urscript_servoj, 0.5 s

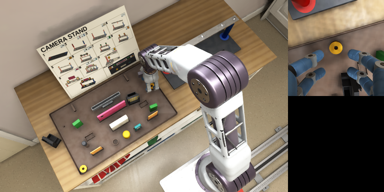R joints -1 28 114 0 38 -164, 775 11 70, 0 0 -100, -97 25 0, 42, tips 19 -29 147, 18 29 146, -18 29 146, -18 -29 146. Torso joints 420. Camera 418 272 1097, 29 -19 -94, -54 -84 0
servoj([-0.0217, 0.4924, 1.9915, 0.0029, 0.6565, -2.8674])
rq_move(171)
set_thumb([0.019, -0.029, 0.147])
set_index([0.018, 0.029, 0.146])
set_middle([-0.018, 0.029, 0.146])
set_ring([-0.018, -0.029, 0.146])
set_torso([0.420])

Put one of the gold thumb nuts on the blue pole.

servoj([-0.0277, 0.5201, 1.9967, 0.0030, 0.6236, -2.8617])
rq_move(170)
